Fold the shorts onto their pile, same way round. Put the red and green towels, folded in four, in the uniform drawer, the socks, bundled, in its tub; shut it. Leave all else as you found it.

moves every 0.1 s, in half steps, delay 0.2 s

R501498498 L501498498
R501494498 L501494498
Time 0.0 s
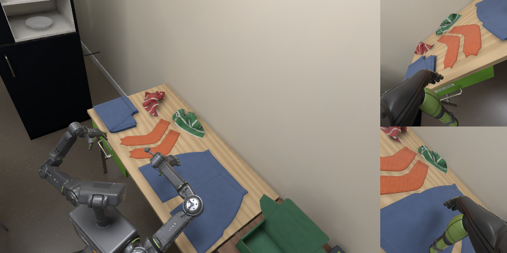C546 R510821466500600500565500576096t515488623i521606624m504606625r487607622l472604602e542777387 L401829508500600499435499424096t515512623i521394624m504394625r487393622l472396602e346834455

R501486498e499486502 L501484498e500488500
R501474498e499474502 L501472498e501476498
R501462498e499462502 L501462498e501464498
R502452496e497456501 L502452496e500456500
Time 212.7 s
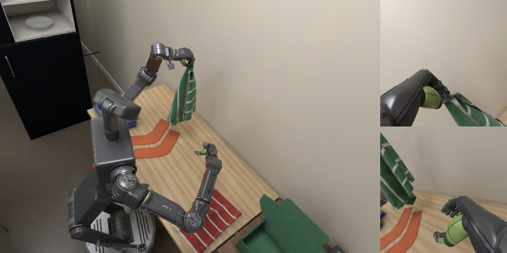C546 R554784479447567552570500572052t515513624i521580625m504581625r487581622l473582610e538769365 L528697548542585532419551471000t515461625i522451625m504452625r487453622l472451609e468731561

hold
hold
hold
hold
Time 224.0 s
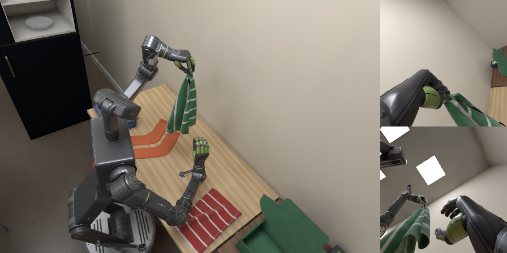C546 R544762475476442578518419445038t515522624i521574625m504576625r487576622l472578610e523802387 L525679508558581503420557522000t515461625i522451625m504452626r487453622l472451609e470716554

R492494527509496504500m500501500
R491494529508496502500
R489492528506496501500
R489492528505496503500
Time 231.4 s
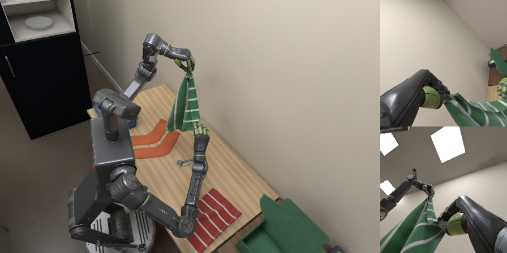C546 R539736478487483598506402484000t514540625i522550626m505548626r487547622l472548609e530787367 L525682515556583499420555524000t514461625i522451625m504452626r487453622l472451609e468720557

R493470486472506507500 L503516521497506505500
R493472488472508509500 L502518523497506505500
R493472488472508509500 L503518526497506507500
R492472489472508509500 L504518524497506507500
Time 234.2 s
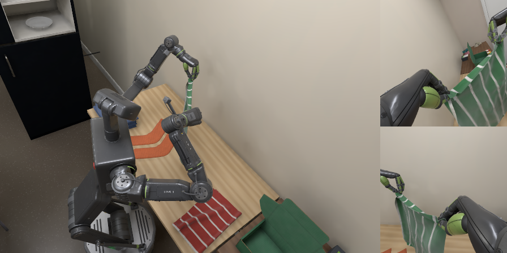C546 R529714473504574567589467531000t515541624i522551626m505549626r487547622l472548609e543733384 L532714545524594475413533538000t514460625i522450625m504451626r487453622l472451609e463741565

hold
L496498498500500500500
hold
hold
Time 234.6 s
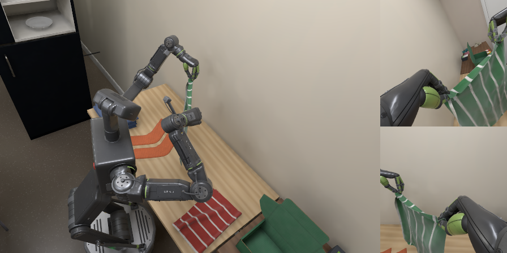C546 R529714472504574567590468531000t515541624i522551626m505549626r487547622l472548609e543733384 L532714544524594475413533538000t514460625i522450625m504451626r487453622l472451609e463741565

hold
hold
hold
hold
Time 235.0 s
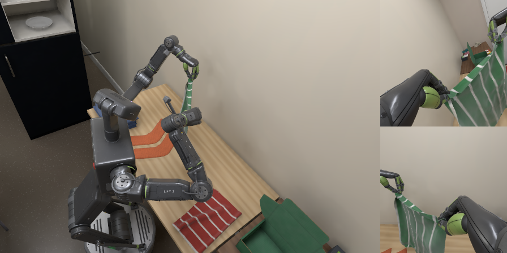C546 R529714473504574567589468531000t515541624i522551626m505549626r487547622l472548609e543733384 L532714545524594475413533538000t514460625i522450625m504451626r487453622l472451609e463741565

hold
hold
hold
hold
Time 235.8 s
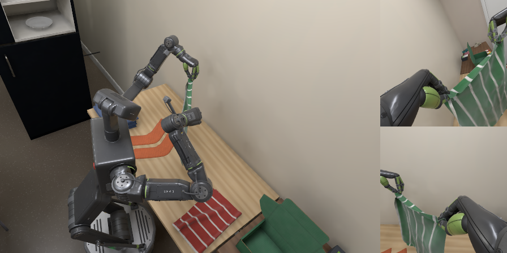C546 R529714473504574567590468531000t515541624i522551626m505549626r487547622l472548609e543733384 L532714544524594475413533538000t514460625i522450625m504451626r487453622l472451609e463741565

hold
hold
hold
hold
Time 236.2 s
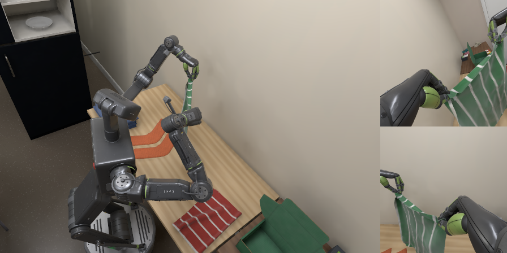C546 R529714473504574567590468531000t515541624i522551626m505549626r487547622l472548609e543733384 L532714544524594475413533538000t514460625i522450625m504451626r487453622l472451609e463741565

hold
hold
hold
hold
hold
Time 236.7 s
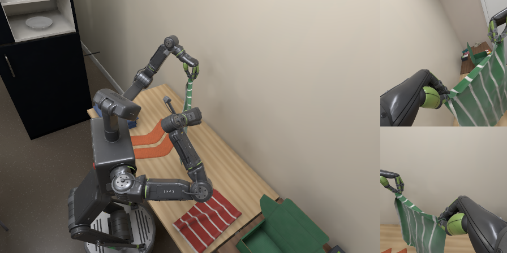C546 R529714473504574567590468531000t515541624i522551626m505549626r487547622l472548609e543733384 L532714544524594475413533538000t514460625i522450625m504451626r487453622l472451609e463741565

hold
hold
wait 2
B498502495
B494506486
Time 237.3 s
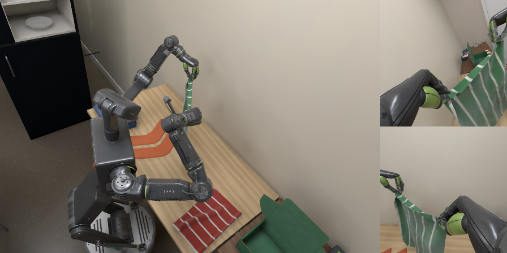C546 R529714473504574567589468531000t515541624i522551626m505549626r487547622l472548609e543733384 L532714544524594475413533538000t514460625i522450625m504451626r487453622l472451609e463741565

B489512474
B484517464
B480521455
B477525446
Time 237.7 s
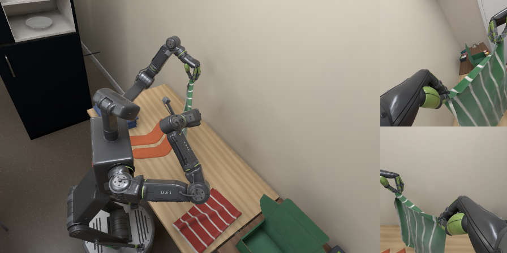C546 R528714470507574567591468527000t515541624i522551626m505549626r487547622l472548609e537733382 L534714542523594474415532542000t514460625i522450625m504451626r487453622l472451609e465741566

B474530438
B471533432
B469534428
B469536424
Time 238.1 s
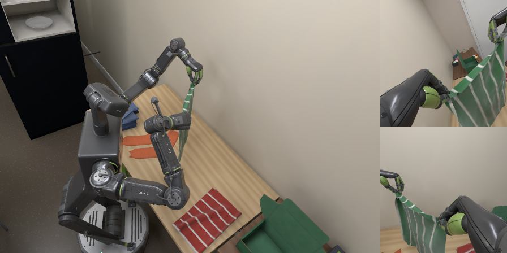C546 R519714463517574565594467512000t515541624i522550626m505548626r487547622l472548609e514733374 L536714533519594471423532555000t514460625i522450625m504451626r487453622l472451609e472741568

B468537423
L500498500 B468537423
B469536424
B470535427
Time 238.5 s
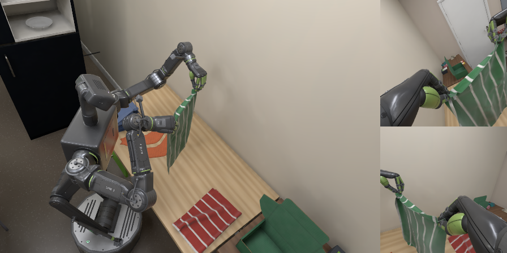C546 R505714456532574559594468490000t515541624i522550626m505548626r487547622l472548609e480733370 L538714520511594467438532571000t514460625i522450625m504451626r487453622l472451609e484741568

B472532433
B474529439
B477525446
B481521454
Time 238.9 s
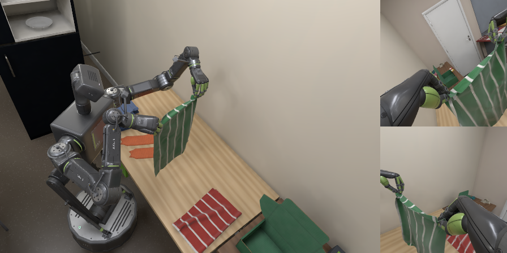C546 R490714452544574550590468470000t515541624i522550626m505548626r487547622l472548609e447733374 L537714507504594465455533583000t514460625i522450625m504451626r487453622l472451609e495741566

B485516464
B489511475
B494507486
Lm501514492
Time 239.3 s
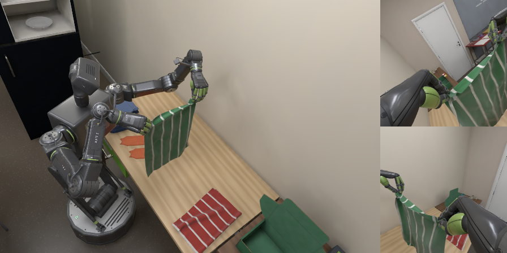C546 R481714451551574543584468457000t515541624i522550626m505548626r487547622l472548609e426733379 L534714499499594465467533589000t514460625i522451625m504450627r487453622l472451609e502741562

hold
hold
Li496523488
hold
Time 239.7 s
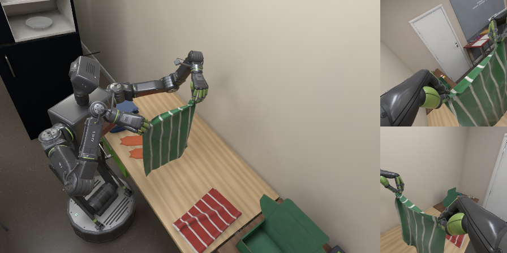C546 R480714451552574542583468455000t515541624i522550626m505548626r487547622l472548609e423733381 L534714497498594465469532590000t514460625i522450625m504451626r487453622l472451609e503741562

hold
hold
hold
hold
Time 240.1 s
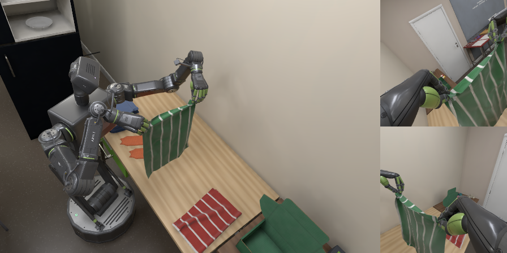C546 R479714451552574542583468455000t515541624i522550626m505548626r487547622l472548609e423733381 L534714497498594465469533589000t514459625i522450625m503451626r487453622l472451609e503741562

hold
R496498500
hold
hold
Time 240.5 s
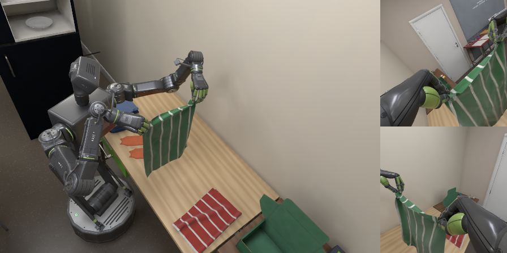C546 R479714451552574542583468455000t515541624i522550626m505548626r487547622l472548609e423733381 L534714497498594465469532589000t514459625i522450625m503451626r487453622l472451609e503741562

hold
hold
hold
R495504506 L497502507
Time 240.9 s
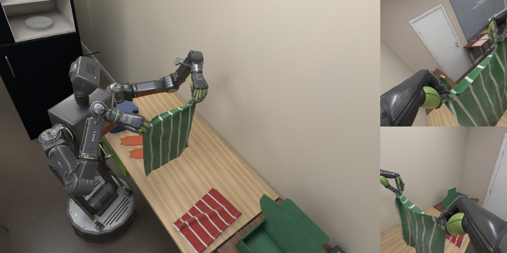C546 R479714451552574542583468455000t515541624i522550626m505548626r487547622l472548609e423733381 L534714497498594465469533589000t514459625i522450625m503451626r487453622l472451609e503741562

R494510517499502502500 L497510516502498501500
R494516531498504504500 L497516525502496501500
R495520539497504505500 L498522532503496499500
R496522542497504505500e517478521 L498524537504496500500
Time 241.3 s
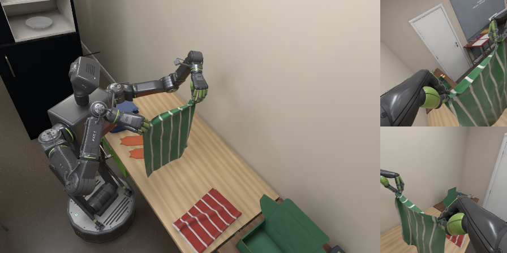C546 R479716453552575542583468454000t515541624i522550626m505548626r487547622l472548609e424732382 L534715499498594466469532589000t514459625i522450625m503451626r487453622l472451609e502742564

R497522540498504504500e508470517 L497524534504496500500
R496524538500504504500e510474520 L496522531504496500500
R494524537499504506500e512472526 L496522531504496500500
R495522539497504505500e510464527 L497522534504496502500
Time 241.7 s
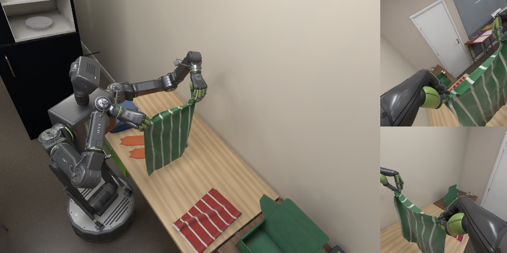C546 R479721462550577539583470452000t515541624i522550626m505548626r487547622l472548609e428727387 L535721507499595468466530589000t514459625i522450625m503451626r487453622l472451609e500746571

R496522542497504505500e507458528 L499522535504496502500
R496524542499504506500e506458529 L499524535504496500500
R496522538500504504500e505462531 L498524532504496500500
R495518529498504504500e503470526 L497518525503496499500
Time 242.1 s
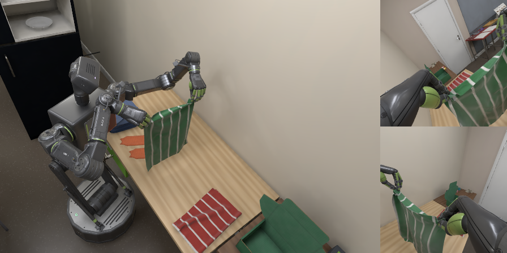C546 R479727471548580537582473450000t515541624i522550626m505548626r487547622l472548609e430720393 L535727514499595470462527589000t514459625i522450625m503451626r487453622l472451609e496749577

R495512520e501478521 L496510518
R496504509e501488512 L496504509502498501500
hold
hold
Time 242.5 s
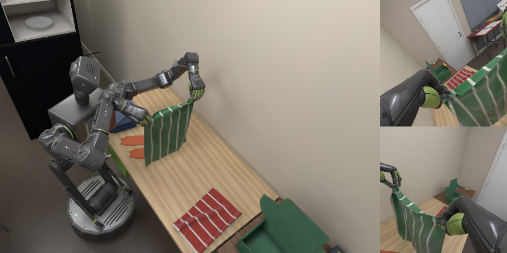C546 R479732478546581535582475448000t515541624i522550626m505548626r487547622l472548609e431713399 L535731521500596472460526588000t514459625i522450625m503451626r487453622l472451609e492751583

R496500498
hold
hold
hold
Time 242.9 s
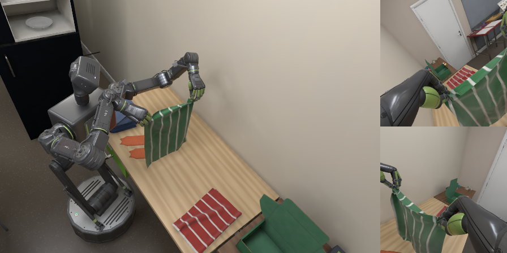C546 R479732478546581535582475448000t515541624i522550626m505548626r487547622l472548609e431712399 L535732521499596473459525588000t514459625i522450625m503451626r487453622l472451609e492751584

hold
hold
hold
hold
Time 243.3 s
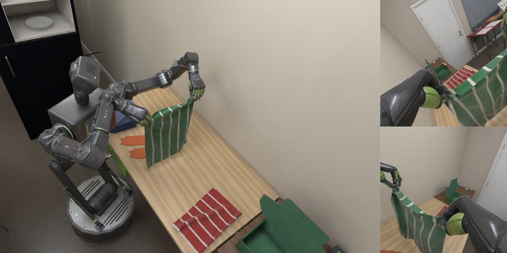C546 R479732478546581535582475448000t515541624i522550626m505548626r487547622l472548609e431712399 L535732521499596473459525588000t514459625i522450625m503451626r487453622l472451609e492751584

hold
hold
hold
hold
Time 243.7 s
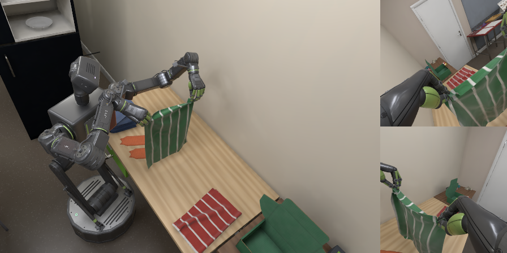C546 R479732478546581535582475448000t515541624i522550626m505548626r487547622l472548609e431712399 L535732521499596473459525588000t514459625i522450625m503451626r487453622l472451609e492751584

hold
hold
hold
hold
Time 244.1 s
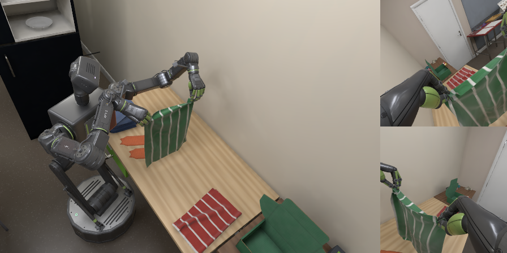C546 R479732478546581535582475448000t515541624i522550626m505548626r487547622l472548609e431712399 L535732521499596473459525588000t514459625i522450625m503451626r487453622l472451609e492751584

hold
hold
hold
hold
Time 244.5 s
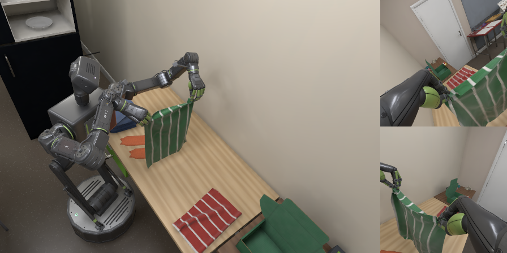C546 R479732478546581535582475448000t515541624i522550626m505548626r487547622l472548609e431712399 L535732521499596473459525588000t514459625i522450625m503451626r487453622l472451609e492751584

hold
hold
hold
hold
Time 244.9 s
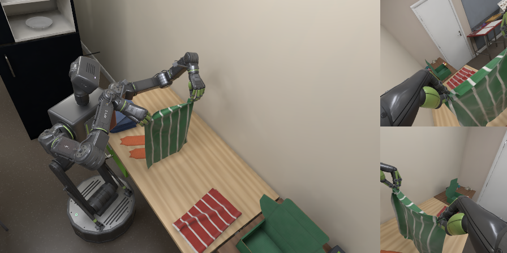C546 R479732478546581535582475448000t515541624i522550626m505548626r487547622l472548609e431712399 L535732521499596473459525588000t514459625i522450625m503451626r487453622l472451609e492751584

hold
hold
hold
L496498498
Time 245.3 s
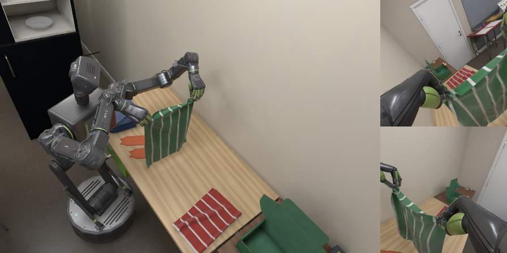C546 R479732478546581535582475448000t515541624i522550626m505548626r487547622l472548609e431712399 L535732521499596473459525588000t514459625i522450625m503451626r487453622l472451609e492751584

R496506498e497498501 L496506498
R496518500e496494500 L496518498499500497500
R496530500e496492500 L496530500
R496540500498500499500 L497540501
R496546500 L498544499498500499500
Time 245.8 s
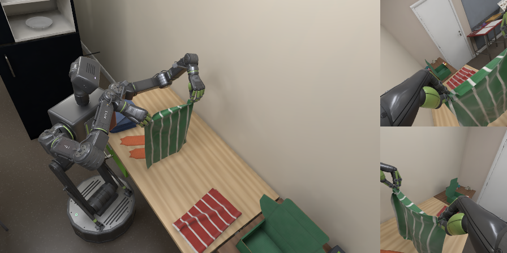C546 R479734478546581535582475448000t515541624i522550626m505548626r487547622l472548609e430712399 L535734521500596472459525588000t514459625i522450625m503451626r487453622l472451609e491752585

R496544498 L499544497496502498500
R503538488498500499500 L505538489
R510534478496500498500e498516486 L512532479499500497500
R516526470 L517524468499500497500
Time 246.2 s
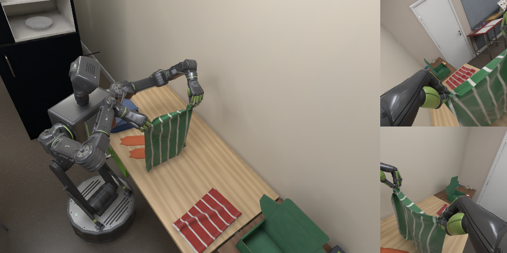C546 R479744478547582534582475448000t515541624i522550626m505548626r487547622l472548609e432714399 L535744521501596471460527588000t514459625i522450625m503451626r487453622l472451609e485755591

R521516464498500499500 L521514464
R522510462e493536472 L524510463498500499500
R522510462498500499500 L523508465
R524510463 L523508465499500497500
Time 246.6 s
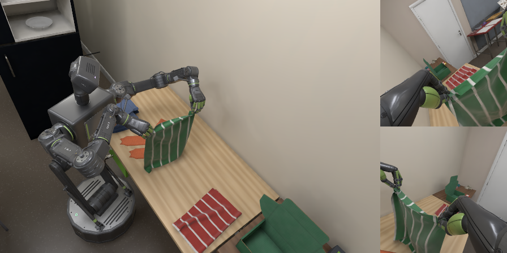C546 R483750473547582533582473449000t515541624i522550626m505548626r487547622l472548609e430719394 L539750515502595470461528588000t514459625i522450625m503451626r487453622l472451609e488758588

R524510463498502499500 L523508465
R522510462 L523510465499498497500
R521514464499500497500 L523510465497498496500
R521516464 L523514465
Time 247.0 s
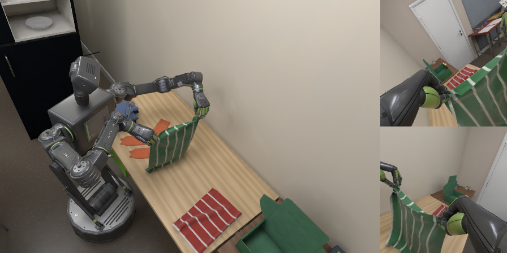C546 R489753465548582532581472449000t515541624i522550626m505548626r487547622l472548609e428725388 L545753507502595469461529587000t514459625i522450625m503451626r487453622l472451609e493761581

R521516464498500499500 L523516465
R521516464496500498500e485514484 L522516466497500496500
R521518464e485516484 L521516466
R519518465499500497500e485518484 L522516466
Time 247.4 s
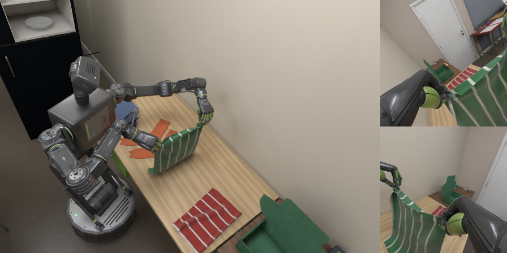C546 R495756457548582531581471450000t515541624i522550626m505548626r487547622l472548609e424731383 L551756499503595468461531587000t514459625i522450625m503451626r487453622l472451609e496763574

R519518465499500497500 L522516466498500499500
R521518464 L521518466497500496500
R521520464498502499500 L521518466
R521518466496502498500 L522516466
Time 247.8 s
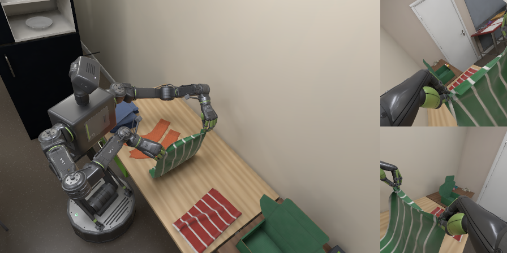C546 R501761449550581530581469450000t515541624i522550626m505548626r487547622l472548609e421734379 L557760491504594466461533586000t514459625i522450625m503451626r487453622l472451609e499764568

R521518466496500498500 L522516466498500499500
R521518466 L522518466497500496500
R519520465499500497500 L522518468
R519520465e490510493 L522518468497500496500
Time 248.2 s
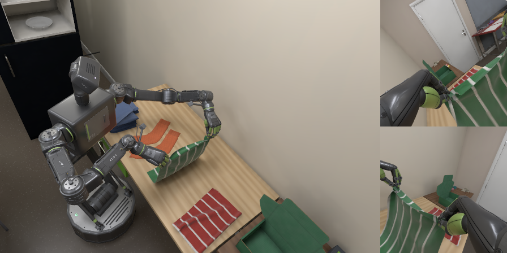C546 R506765442551582528580467450000t515541624i522550626m505548626r487547622l472548609e419739377 L563765484505594465462534586000t514460625i522450625m503451626r487453622l472451609e501766561

R521520466498500499500e492506494 L521518466
R521518466496500498500 L522518466
R521518466 L522518468499498497500
R521520466498502499500 L520520467497498496500
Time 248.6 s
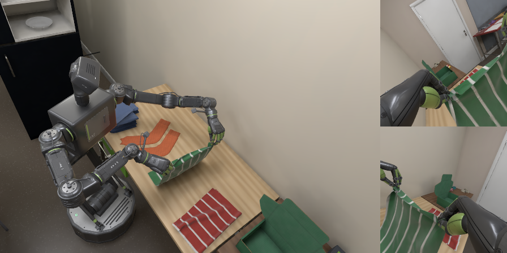C546 R512770434551581528580466451000t515541624i522550626m505548626r487547622l472548609e416741375 L568770476506593463463536585000t514460625i522450625m503451626r487453622l472451609e503767553

R518520466 L520520467
R515516474499500497500 L516514475
R509510480499500497500 L510508483498500499500
R502504490 L503502493
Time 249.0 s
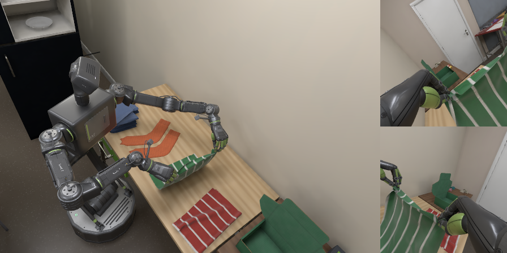C546 R517775427552581526580465451000t515541624i522550626m505548626r487547622l472548609e416745374 L574775469508592462462538585000t514460625i522450625m503451626r487453622l472451609e504767546

L498498499
hold
hold
R496498498
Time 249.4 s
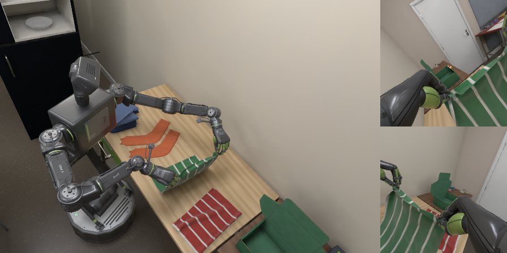C546 R519777424553581526580464452000t515541624i522550626m505548626r487547622l472548609e415747374 L576776467508592461463538584000t514460625i522450625m503451626r487453622l472451609e505767543

hold
hold
hold
R496498500 L496498500
R496508500 L498506499
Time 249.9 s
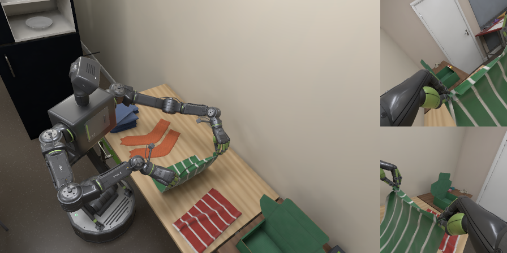C546 R519777424553581526580464451000t515541624i522550626m505548626r487547622l472548609e415747374 L576776467508592461463538584000t514460625i522450625m503451626r487453622l472451609e505767543

R497518501 L500518500
R499532502498502499500 L500534500
R500542504e510524507 L502544501499502497500
R500546504e508524506 L504546502
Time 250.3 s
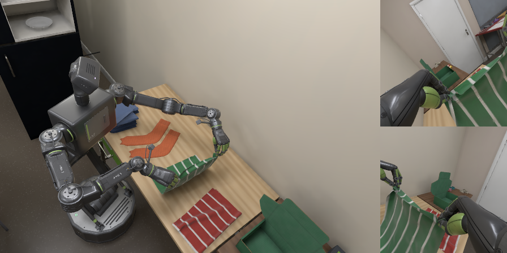C546 R519780425553581526579463451000t515541624i522551626m505548626r487547622l472548609e415748374 L576780467508592461463539584000t514460625i522450625m503451626r487453622l472451609e504768543

R499546506498502499500e507530508 L503546504e495516496
R499548506e509534509 L500546504500502500500e495512496
R498546508498502499500e508532511 L500544504498502499500e496512494
R493544514498502499500e510532511 L498542510499502497500
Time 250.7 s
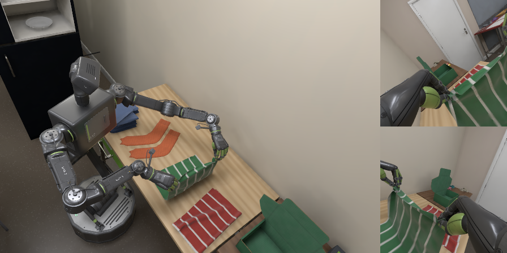C546 R520791426554581524579463451000t515541624i522551626m505548626r487547622l472548609e417754375 L577791467508592461464539585000t514460625i522450625m503451626r487453622l472451609e503773542

R489538524499504497500e508532511 L494536517499502497500
R481530531 L485528526498502499500
R477522535498502499500 L478522532498502499500
R473520538498502499500 L477520535
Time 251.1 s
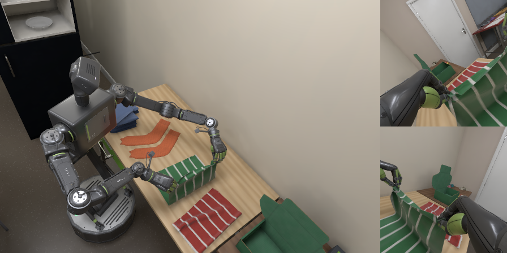C546 R519800430555580522577461449000t515541624i522551626m505548626r487547622l472548609e419761377 L577800470508591460466540585000t514460625i522450625m503451626r487453622l472451609e502777544

R473520538498502499500 L477518535498502499500
R474522536e514520518 L476520533
R475526535e511518514 L477524531501502498500
R475526535498500499500 L476524533
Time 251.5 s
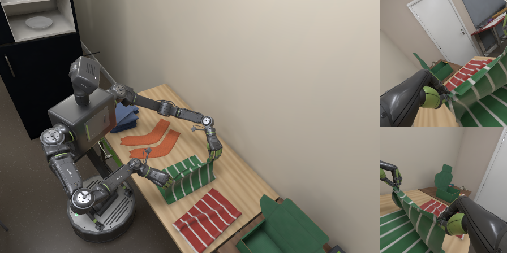C546 R514805438556580520576460449000t515541624i522551626m505548626r487547622l472548609e421767380 L572805477508591459467542585000t514460625i522450625m503451626r487453622l472451609e498782552

R473526534 L475526535498500499500
R474524532 L475524535
R476526533 L475524535
R474526532498500499500e509522519 L474526532
